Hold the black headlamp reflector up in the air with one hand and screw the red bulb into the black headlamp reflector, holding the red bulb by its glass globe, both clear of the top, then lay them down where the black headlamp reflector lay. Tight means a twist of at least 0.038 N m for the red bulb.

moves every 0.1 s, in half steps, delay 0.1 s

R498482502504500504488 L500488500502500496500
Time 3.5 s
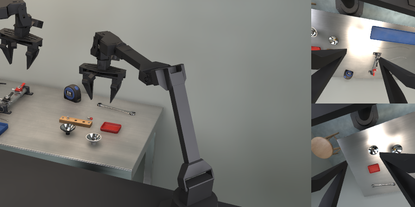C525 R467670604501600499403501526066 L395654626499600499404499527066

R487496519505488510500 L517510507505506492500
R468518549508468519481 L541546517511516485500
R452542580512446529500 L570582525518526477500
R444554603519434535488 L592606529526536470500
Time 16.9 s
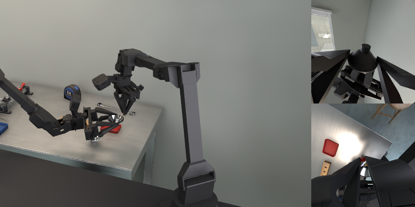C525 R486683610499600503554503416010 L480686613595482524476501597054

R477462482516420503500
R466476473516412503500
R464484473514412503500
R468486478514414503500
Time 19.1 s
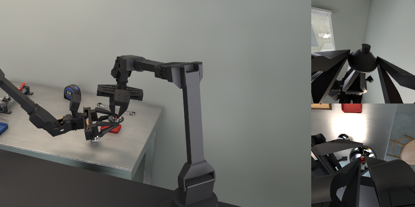C525 R480686605491599509599508513010 L480686613595482524476501597054

R498506504
R498508504500500500500
R498506504
R498502502
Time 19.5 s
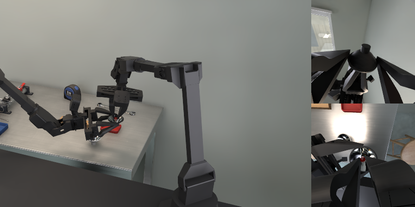C525 R479687605491599509599508513010 L480686613595482524476501597054

hold
hold
hold
hold
hold
R496484504504500502500
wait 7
R496484504504500504514
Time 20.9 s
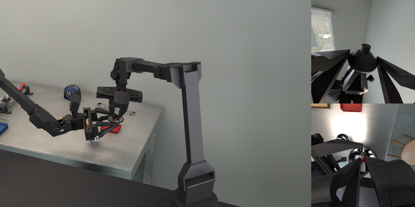C525 R479688605491599508599508513010 L480686613595482524476501597054

hold
hold
hold
R498484504502492500500
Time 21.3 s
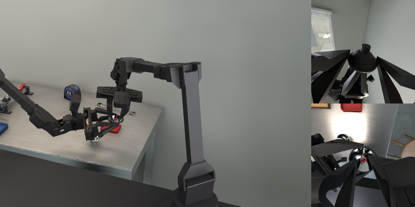C525 R479688605491599509599508513024 L480686613595482524476501597054

R496486504503458492500
R496488506503430486500
R493488509503436484500
R493486509501462486500
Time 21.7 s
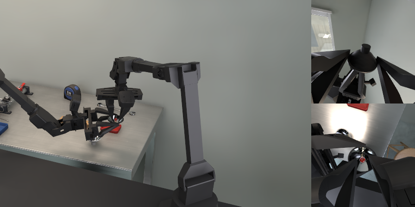C525 R480688605495600507593503537024 L480686613595482524476501597054

R492484507503486490500
R494484506
R494484506504498500500
hold
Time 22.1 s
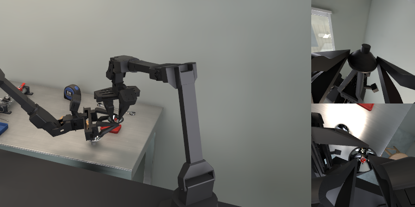C525 R479688605500600506588497547024 L480686613595482524476501597054

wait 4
R495488510
R495488510504500502500
R495488510
hold
hold
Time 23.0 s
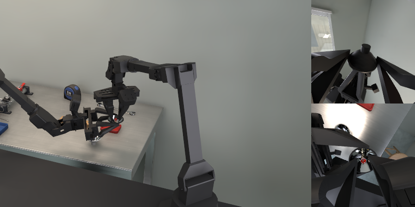C525 R479689606501600506588497547024 L480686613595482524476501597054

R495486508504500502485
hold
hold
R495486508504500502497
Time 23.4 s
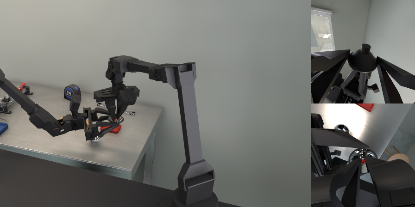C525 R479689606501600506588497547010 L480686613595482524476501597054

hold
hold
R494486506504508504500
R494486506504548506500
R494486506505596510500
